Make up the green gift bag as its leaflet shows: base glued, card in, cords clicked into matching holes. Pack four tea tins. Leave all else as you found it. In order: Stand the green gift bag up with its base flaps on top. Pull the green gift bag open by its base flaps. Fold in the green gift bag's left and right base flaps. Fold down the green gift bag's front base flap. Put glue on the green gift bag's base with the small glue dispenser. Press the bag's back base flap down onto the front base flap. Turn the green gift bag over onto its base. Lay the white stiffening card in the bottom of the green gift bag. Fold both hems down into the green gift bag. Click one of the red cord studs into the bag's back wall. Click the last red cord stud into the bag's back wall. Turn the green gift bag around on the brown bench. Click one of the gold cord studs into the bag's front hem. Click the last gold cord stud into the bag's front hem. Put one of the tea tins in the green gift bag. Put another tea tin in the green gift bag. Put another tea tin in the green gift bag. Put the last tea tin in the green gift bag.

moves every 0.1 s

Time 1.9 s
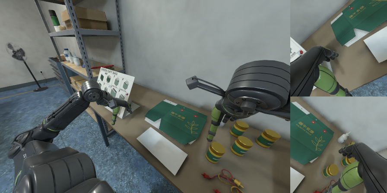C531 R564563313501600501564499576096t515488623i521606624m504606625r487607622l472604602e607527246 L473589353501600500436501423096t515512623i521394624m504394625r487393622l472396602e400582307 E540531

R501499499 L501499499
R501498499 L500497499
R501493499e499493501 L500492499e500494500
R500486499e499487501 L501486500e500487499
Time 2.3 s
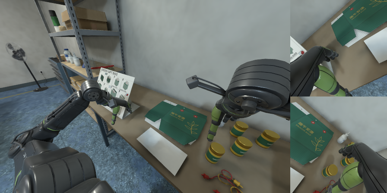C531 R564562313501600500564499576096t515488623i521606624m504606625r487607622l472604602e607528246 L473588353501600500436501423096t515512623i521394624m504394625r487393622l472396602e400583307 E540531

R500481499e499481501 L501481499e500482499
R501477499e499479501 L501477499e500479501
R501474499e498477500 L500474499e500478502
R500478499e499479501 L500477499e500480501
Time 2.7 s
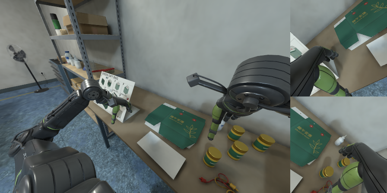C531 R564561313501600501565499576096t515488623i521606624m504606625r487607622l472604602e607528245 L473587353501600500436500423096t515512623i521394624m504394625r487393622l472396602e400582307 E540531

R500479499e499480501 L501478499e500481500
R501479499e499480501 L501478499e500481500
R501480499e500480501 L501480499e500481499
R500479499e500479501 L500479499e500480499
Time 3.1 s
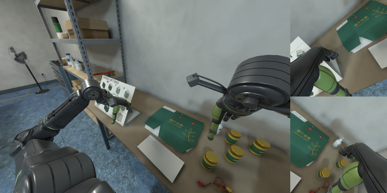C531 R564561313501600500564499576096t515488623i521606624m504606625r487607622l472604602e607528245 L473587353501600500436500423096t515512623i521394624m504394625r487393622l472396602e400583308 E540531

R500478499e499478501 L500478499e500479499
R500479499e499479501 L500478499e500479499
R501479498e500479500 L501478499e500480499
R501477498e500478500 L501477499e500479500
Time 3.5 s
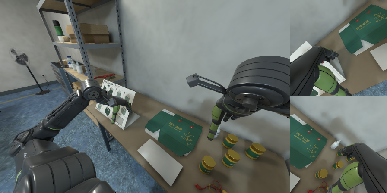C531 R564561313501600500564499576096t515488623i521606624m504606625r487607622l472604602e607528245 L473587353501600500436501423096t515512623i521394624m504394625r487393622l472396602e400583307 E540531

R501477499e499479501 L500478498e500479500
R500479499e499480501 L500479498e500481499
R499481498e500481501 L500481499e500482498
R500485498e501482501 L500485499e499483496
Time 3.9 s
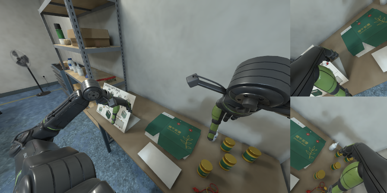C531 R563562313501600500564499577096t515488623i521606624m504606625r487607622l472604602e607528245 L473588353501600500436501423096t515512623i521394624m504394625r487393622l472396602e400583307 E540531

R501491499e500489501 L500491498e500489496
hold
R500499498 L500498499
hold
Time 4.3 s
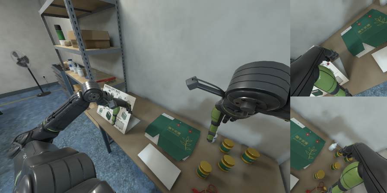C531 R564563313501600500564499576096t515488623i521606624m504606625r487607622l472604602e607528245 L473589353501600500436500423096t515512623i521394624m504394625r487393622l472396602e400583306 E540531

hold
hold
E495503
E474513
E441528
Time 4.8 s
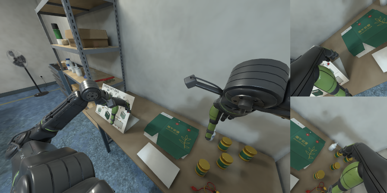C532 R561562315501600500562499578096t515488623i521606624m504606625r487607622l472604602e606527249 L469589352501600500438500421096t515512623i521394624m504394625r487393622l472396602e398582303 E538532

E409544
E388554
E386555
E402548
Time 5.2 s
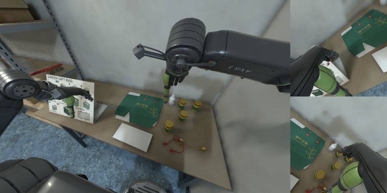C544 R521559333500600501524499597096t515488623i521606624m504606625r487607622l472604602e589523292 L422585328501600500477500403096t515512623i521394624m504394625r487393622l472396602e377578254 E513544

E433532
hold
hold
hold
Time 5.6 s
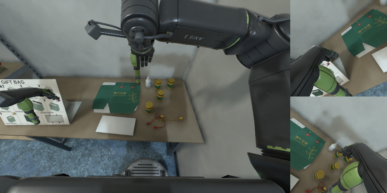C550 R498557336500600501501499600096t515488623i521606624m504606625r487607622l472604602e574522312 L402583309500600500499500400096t515512623i521394624m504394625r487393622l472396602e376577227 E500550

hold
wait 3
Rm500497500
Ri498500500m500480498r500487501l500497502
Ri496500500m501453483r500460494l502476507
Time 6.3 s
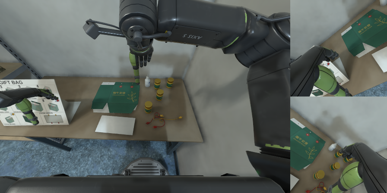C550 R497557336500600501500499600096t515488623i520606624m504594625r487599622l472603603e573522312 L402583308500600500500500400096t515512623i521394624m504394625r487393622l472396602e376577226 E500550

Ri495500500m502444459r502439468l506444494
Rm502460454r503448451l507439465
Ri498500500m501484466r502475452l505461454
Rr501495473l502489464
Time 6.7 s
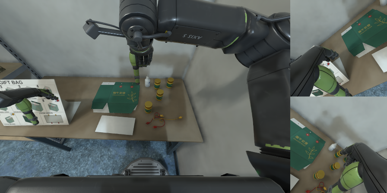C550 R497557336500600501501499600072t515488623i516604624m506544577r490540571l479538569e573522312 L402583308500600500500500400096t515512623i521394624m504394625r487393622l472396602e376577226 E500550

Rl500500488
Rl501500497
Rl501500498
Li501500500r500513502l500503502
Li502500500m501500500r501546492l502524507
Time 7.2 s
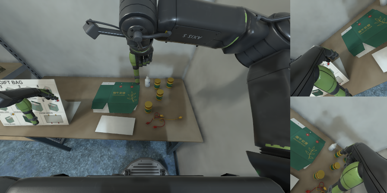C550 R497557336500600501500499600072t515488623i516605624m506544574r490540566l479538561e573522312 L402583308500600500500500400096t515512623i522395624m504394625r487401623l472397603e376577226 E500550

Lm502500500r502561468l506556494
Rl500501499 Li502500500r502551450l507561465
Lr501521456l504539454
Lr501505475l502511464
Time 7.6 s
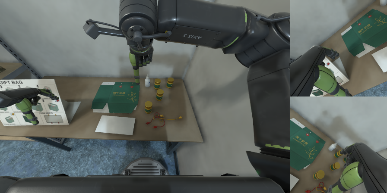C550 R497557336500600501500499600072t515488623i516605624m506544574r490540566l479539560e573522312 L402583308500600500500500400096t515512623i524395624m506394625r489460573l478462569e376577226 E500550

Ll500500488
Lr501500496l501500498
Lr500500498l501500498 B499505503
B497515510
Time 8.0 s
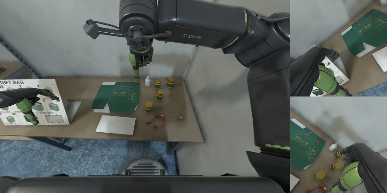C550 R497557336500600501501499600072t515488623i516605624m506544574r490540566l479539560e573522311 L401583308500600500500500400096t515512623i524395624m506394625r490460567l479462562e375577226 E500550

Lr500500499 B495527518
B493537524
Ll500499499 B491544528
B491547530
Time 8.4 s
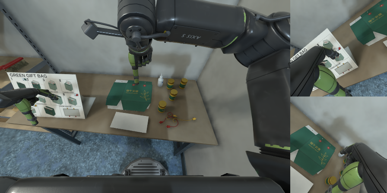C550 R497557336500600501500499600072t515488623i516605624m506544574r490540566l479539560e576521311 L401583308500600500500500400096t515512623i524395624m506394625r490460566l479461560e378577227 E500550

B491544529
B493537524
B495526517
B497513509
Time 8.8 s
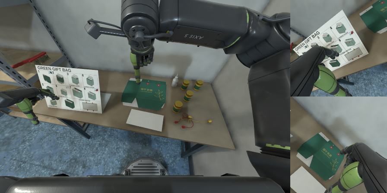C550 R498557336501600501501499600072t515488623i516605624m506544574r490540566l479539560e578522312 L403583309501600501500501400096t515512623i524395624m506394625r490460566l479461560e378576227 E500550

hold
hold
L502499500
hold
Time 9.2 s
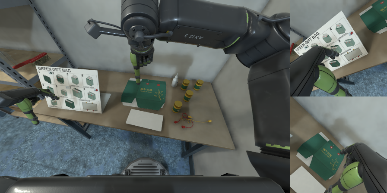C550 R497557336500600501501499600072t515488623i516605624m506544574r490540566l479539560e573522312 L402583308500600500500500400096t515512623i524395624m506394625r490460566l479461560e374576226 E500550

hold
hold
hold
hold
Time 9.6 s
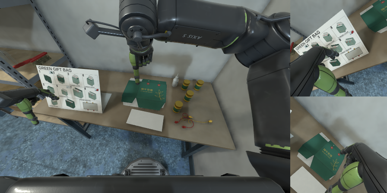C550 R497557336500600501501499600072t515488623i516605624m506544574r490540566l479539560e574522312 L402583308501600500500500400096t515512623i524395624m506394625r490460566l479461560e376577226 E500550

hold
hold
hold
L500499500
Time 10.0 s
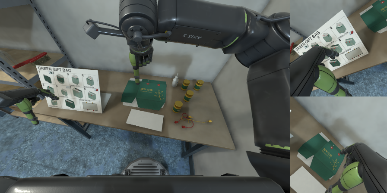C550 R497557336500600501500499600072t515488623i516605624m506544574r490540566l479539560e573522312 L402583308500600500500500400096t515512623i524395624m506394625r490460566l479461560e376577226 E500550

L500499501501499499500
L501500502501499498500e502506502
L501500504501499497500e502508504
L501501505501499496500e503509506
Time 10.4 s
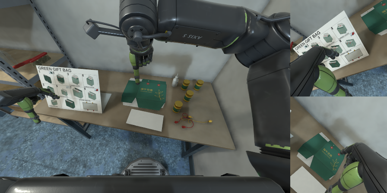C550 R497557336500600501500499600072t515488623i516605624m506544574r490540566l479539560e573522312 L402583310504600502501502400096t515512623i524395624m506394625r490460566l479461560e376578227 E500550

L501501507501498495500e503511507
L501501509501498494500e503511508
L503502511502499493500e504512509
L504504513502499492500e506515512
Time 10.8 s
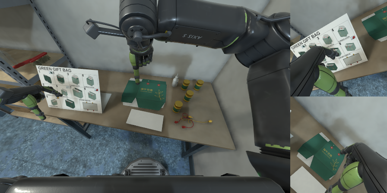C550 R497557336500600501501499600072t515488623i516605624m506544574r490540566l479539560e573522312 L403585315514599504504503400096t515512623i524395624m506394625r490460566l479461560e377583231 E500550

L506504516502499491500e506516515
L508504519501499490500e506515518
L511505522501499488500e508516521
L515505526502500487500e510516524
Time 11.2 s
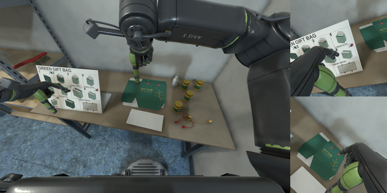C550 R497557336500600501501499600072t515488623i516605624m506544574r490540566l479539560e573522312 L407587325531595505506504400096t515512623i524395624m506394625r490460566l479461560e380589239 E500550

L518505528501501487500e510515526
L522503530501502487500e511513529
L525501532501503488500e512511532
L529500533501504488500e512508534
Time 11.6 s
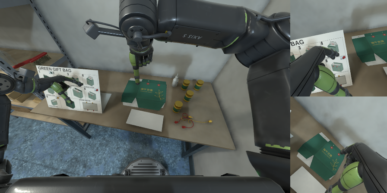C550 R497557336500600501501499600072t515488623i516605624m506544574r490540566l479539560e573522312 L417589339549587504502503400096t515512623i524395624m506394625r490460566l479461560e385595252 E500550

L534498535500505489500e513505536
L536495534500505491500e514501538
L540492535500505492500e515497539
L542490533500505494500e515493539
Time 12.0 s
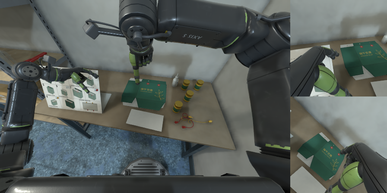C550 R497557336500600501501499600072t515488623i516605624m506544574r490540566l479539560e573522312 L434587354560580498494502400096t515512623i524395624m506394625r490460566l479461560e391595268 E500550

L543487532500506495500e515489539
L543486529500506497500e515485538
L543484527501505499500e515481536
L542482525501505500500e515478534
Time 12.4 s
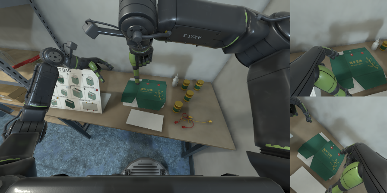C550 R497557335500600501501499600072t515488623i516605624m506544574r490540566l479539560e573521311 L452581367562578492485502401096t515512623i524395624m506394625r490460566l479461560e397588285 E500550

L540482523501504502500e516476532
L538482521501503503500e516473530
L535481519501503504500e515471526
L530482517502502504500e514471523
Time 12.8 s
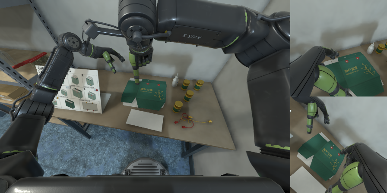C550 R497557335500600501501499600072t515488623i516605624m506544574r490540566l479539560e573521311 L468573377558581489479501402096t515512623i524395624m506394625r490460566l479461560e404576299 E500550

L527481516503501505500e513470519
L523482514502500505500e513470517
L519483513503499505500e512472514
L516484511503498506500e511474511
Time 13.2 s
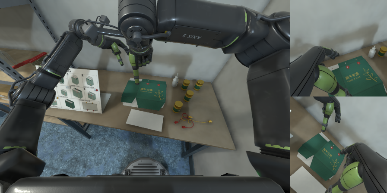C550 R497557335500600501500499600072t515488623i516605624m506544574r490540566l479539560e573521311 L477567383551585491479503402096t515512623i524395624m506394625r490460566l479461560e409563306 E500550

L513484510503498506500e511476509
L510485509503498505500e510479507
L507487508503498504500e507480505
L506489506503499503500e506484504
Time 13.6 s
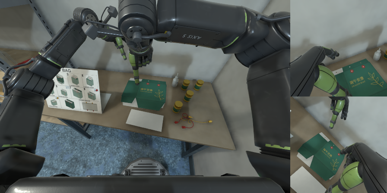C550 R497557335500600501501499600072t515488623i516605624m506544574r490540566l479539560e573521311 L480561388545589496481505402096t515512623i524395624m506394625r490460566l479461560e413552309 E500550

L504490505502499503500e507487503
L503491503502499502500e505488503
L502495501501499502500
L501497500501499501500
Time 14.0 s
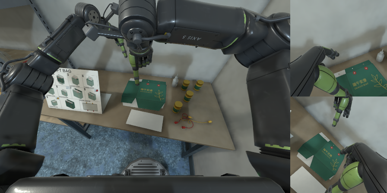C550 R497558335500600501501499600072t515488623i516605624m506544574r490540566l479539560e573522311 L481559390543590498482507402096t515512623i524395624m506394625r490460566l479461560e415549310 E500550

L501499499
hold
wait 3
L502498498
L502497497
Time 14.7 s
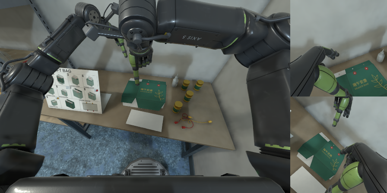C550 R497558335500600501500499600072t515488623i516605624m506544574r490540566l479539560e573522311 L481559390543590499482507402096t515512623i524395624m506394625r490460566l479461560e415549310 E500550

hold
hold
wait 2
R499501497498500502500
R496506494495501505500
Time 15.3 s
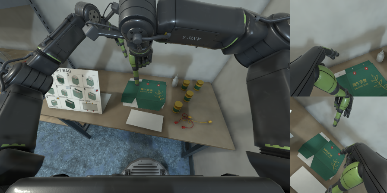C550 R496558335499600499500501600072t515488623i516605624m506544574r490540566l479539560e573522311 L481559389543590499482507402096t515512623i524395624m506394625r490460566l479461560e415549310 E500550

R493511491491502508500e503508501
R489514487487502511500e504509501
R486516483483504514500e506512503
R482517479479506518500e507515504
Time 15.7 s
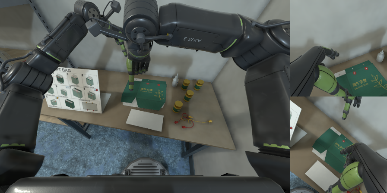C550 R491563329483597481503519598072t515488623i516605624m506544574r490540566l479539560e574525312 L481558389543590499482507402096t515512623i524395624m506394625r490460566l479461560e415548310 E500550

R480516474474509521500e509519504
R478512472469511522500e511521503
R476506470465514523500e510523503
R475499472460519524500e510527503
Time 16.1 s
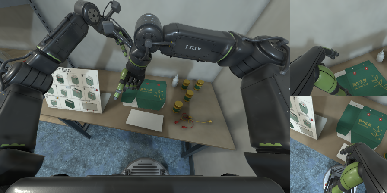C550 R479568316448568449504562578072t515488623i516606624m506544574r490540566l479539560e578534314 L481558389543590499482507402096t515512623i524395624m506394625r490460566l479461560e415548310 E500550

R475490476455522524500e511528502
R477483484450526523500e513529500
R480478496445529521500e515529498
R485476510442530519500e515533497
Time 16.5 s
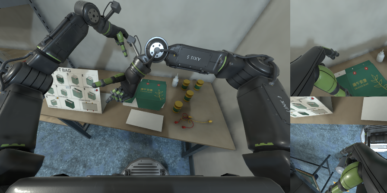C550 R467560309414502450494599514072t515488623i516606624m506544574r490540566l479539560e584545314 L481558389543590499483507402096t515512623i524395624m506394625r490460566l479461560e415548310 E500550

R491477524439531517500e515535495
R498484538435532516500e516532493
R505495550432532514500e514531492
R513511558431532512500e514534490
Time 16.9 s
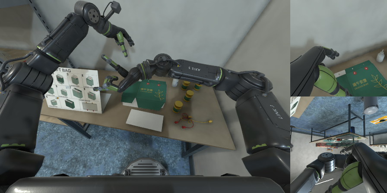C550 R465551328409462517460567437072t515488623i516606624m506544574r490540566l479539560e590558311 L481558389543590499482507402096t515512623i524395624m506394625r490460566l479461560e415548310 E500550

R521526561431531511500e514533488
R527542558432530510500
R532556550433530509500
R535565539437529508500
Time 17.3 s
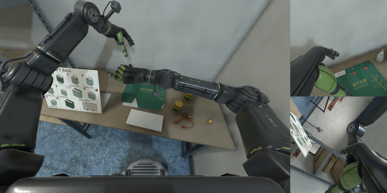C550 R477570356437504577423484438072t515488623i516606624m506544574r490540566l479539560e596571306 L481558389543590499482507402096t515512623i524395624m506394625r490460566l479461560e415548310 E500550

R536571527441528507500
R537574515444527506500
R536574503448525505500
R533568493453523503500
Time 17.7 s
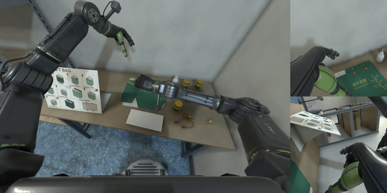C550 R493605363464566566414448504072t515488623i516606624m506544574r490540566l479539560e600580299 L481558389543590499482507402096t515512623i524395624m506394625r490460566l479461560e414548310 E500550

R530561486459522502500 L500499499
R526552482465519501500
R522543480470516500500
R518533482476513499500
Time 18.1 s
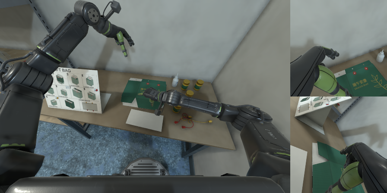C550 R506630355476593529425463554072t515488623i516606624m506544574r490540566l479539560e603585295 L481558389543590499482507402096t515512623i524395624m506394625r490460566l479461560e414548310 E500550

R513524484482510499500
R509515488489507499500
R504506494495503499500
R501501498
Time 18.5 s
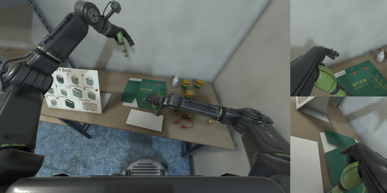C550 R510638350479597514431476568072t515488623i516606624m506544574r490540566l479539560e604586293 L481558389543590499482507402096t515512623i524395624m506394625r490460566l479461560e414548310 E500550

R500499499500500500500
hold
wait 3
R500498498
hold
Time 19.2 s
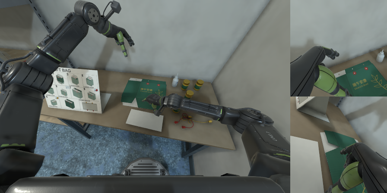C550 R510638350479597514431476568072t515488623i516606624m506544574r490540566l479539560e605586293 L481558389543590499482507402096t515512623i524395624m506394625r490460566l479461560e414548310 E500550

hold
Rt500503501i500497501 Lt500497501i500504501m500504500
Rt500512501i499489501 Lt500488501i500515501m500512500
Lm500512500
Rt500512500i500487497 Lt500487500i500511500m500512500
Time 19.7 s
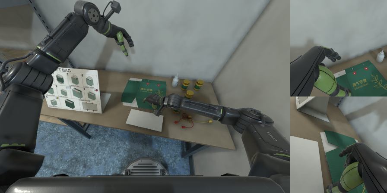C550 R510638350479597514431476568055t515499624i515595625m506544574r490540566l479539560e605586293 L481558389543590499482507402079t515501624i524409626m506405625r490460566l479461560e414548310 E500550

Rt500509496i500487489 Lt500489500i500511500m500512500
Rt500511490i501486483 Lt500487500i500512500m500512500
Rt501512484i501493489 Lt500486500i500511500m500512500
Rt501511495i500498503m501500499r500500499l500500499 Lt500488500i500512500m501512500
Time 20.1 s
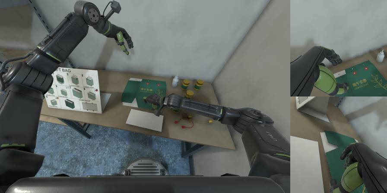C550 R510638350479597514431476568033t516513613i516579610m506544574r490540566l479539560e605586293 L481558389543590499482507402050t515486624i524422626m506420625r490460566l479461560e414548310 E500550

Rt499500497i500500498m501500500 Lt500490500i500505500m501512500
Rt499501498i500498498 Lt500492500i500506500m500505500
Rt500508494i501490494m500500498r500500498l500500499 Lt500498500i500503500m500504500
Rt500500496i500500497m499500500r500500501l500500501 Lt500497500i500503500m500502500
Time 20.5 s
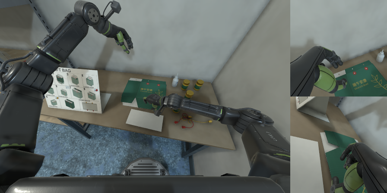C550 R510638350479597514431476568025t516519609i516574609m507544573r490540565l479539559e605586293 L481558389543590499482507402035t515478624i524429626m506428625r490460566l479461560e414548310 E500550

Rt500502500i500498499r500500501l501500500 Lt500496499i500503499m500504499l500500499
Rt500496498i499505499l500500501 Lt500498500i500501500m500501500
Ri500502499
Ri500502499
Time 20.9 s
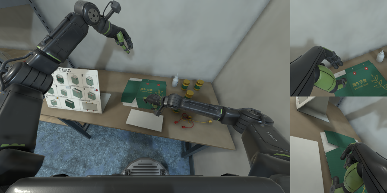C550 R510638350479597514431476568030t516516607i516578607m506544574r490540566l478539560e605586293 L481558389543590499482507402031t515476624i524430626m506430625r490460566l479461559e414548310 E500550

hold
Ll500500501
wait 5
L499499499
hold
hold
L500499498
